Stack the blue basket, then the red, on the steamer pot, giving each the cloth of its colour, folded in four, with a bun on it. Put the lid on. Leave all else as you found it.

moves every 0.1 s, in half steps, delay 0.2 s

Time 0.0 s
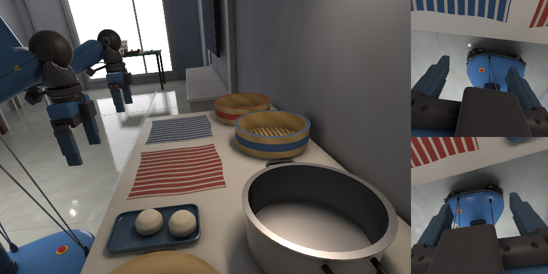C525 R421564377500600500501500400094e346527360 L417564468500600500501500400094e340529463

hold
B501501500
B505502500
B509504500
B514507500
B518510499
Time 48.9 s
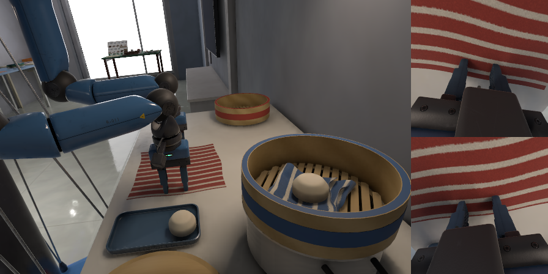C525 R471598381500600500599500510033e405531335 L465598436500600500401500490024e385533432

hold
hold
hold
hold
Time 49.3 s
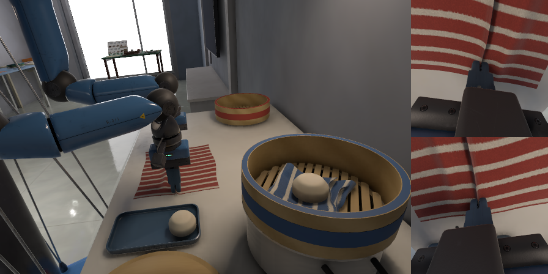C525 R471598381500600500599500510002e405531335 L465598436501600500401501490002e385533432

R500500498 L500500500
R500496498 L500496500
R500494500 L500494500
R500492500 L500492500
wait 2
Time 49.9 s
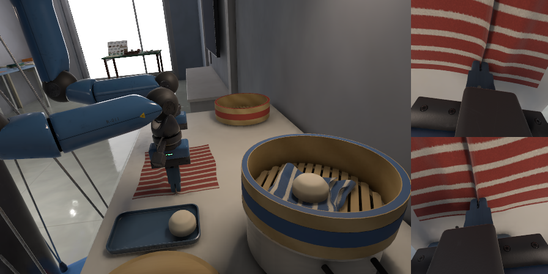C525 R471597381500600500599500510002e405531335 L465597436500600500401500490002e385533432

hold
R490466499 L490466499
R480432498 L478432499
R471416497 L471416497
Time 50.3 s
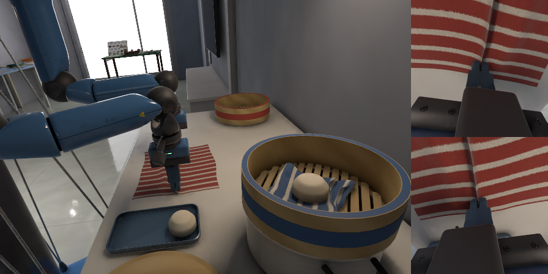C525 R470594381500600500599500510002e404531335 L464594435500600500401500490002e384533432

R469410496502500498500 L469410498502500496500
R469408496507500491500 L469408498501500488500
R473414497510500487500 L473414497500500484500
R492438499507500491500 L492436499501500488500
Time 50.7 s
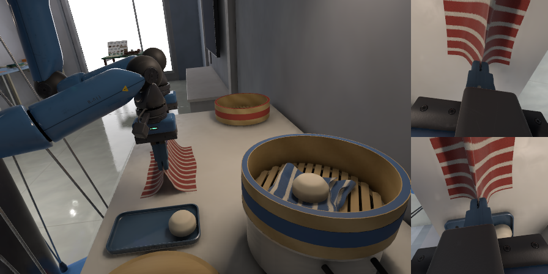C525 R464575380504600503599496510002e399532331 L458575435505600500401505490002e377532432

R516464502 L514464502
R547496504497500504500 L545498507
R569522508493500509500 L569524508500500502500
R580528508491500511500 L580530508501500506500
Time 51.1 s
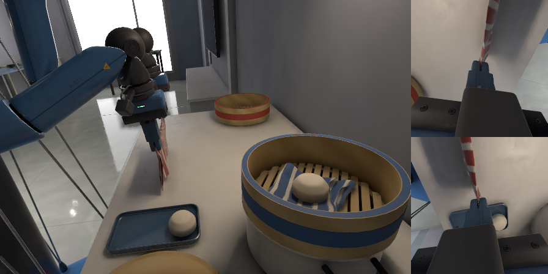C525 R466566380507600505599493510002e401532333 L460566435511599500401511490002e379532432

R580526508493500509500 L580526508499500510500
R575530507497500504500 L575528507499500512500
R569536506 L571536505499500512500
R565546506 L565546506
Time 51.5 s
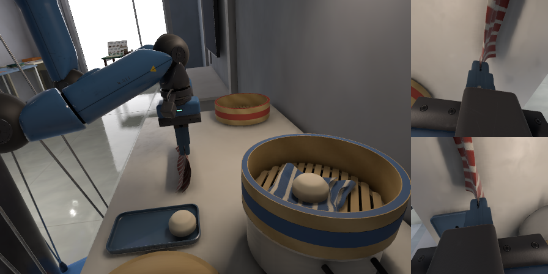C525 R484573382499600500599501510002e417527341 L478573437503600500401503490002e398532433

R561554507500500498500 L559552507
R551558504 L549556506
R541558505 L541558505
R533558504 L535558504
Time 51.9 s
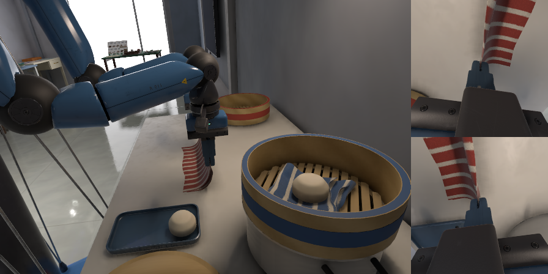C525 R497584383499600500599501511002e427522345 L491584438500600499401500490002e412530434

R529552503500500498518 L529552503502500500518
R518532502 L516530502
R508510501 L506508501
L500500500500500498500
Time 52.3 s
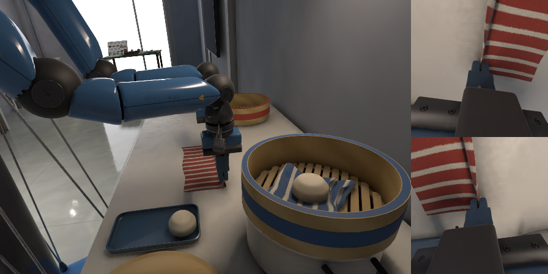C525 R503595384499600499599501511002e435518348 L497595439499600500401499490002e418528434

hold
hold
hold
hold
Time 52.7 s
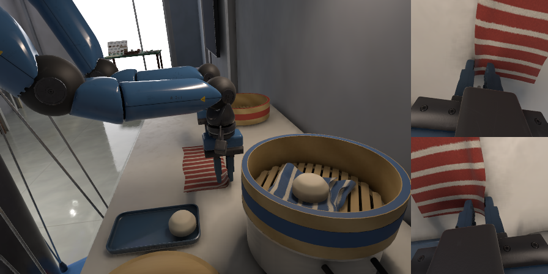C525 R503595384500600500599500511020e435518348 L497595439500600500401500490020e418528434

hold
R510484501 L510484501
R516468500 L516468500
R506448499 L508450497
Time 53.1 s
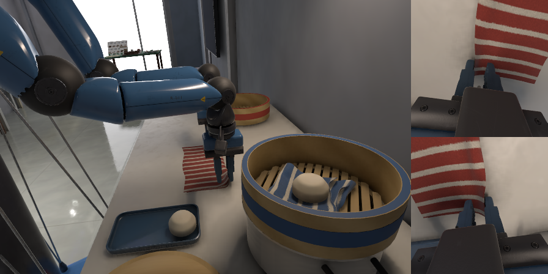C525 R504594384500600500599500511020e435517348 L498594439500600500401500490020e419528434

R491434491500504500500 L492442487500494500508
R476426469500528500500 L483456460500470500500
R465428448500552500506 L482478432500444500516
R462434432500564500500 L482494418500432502500
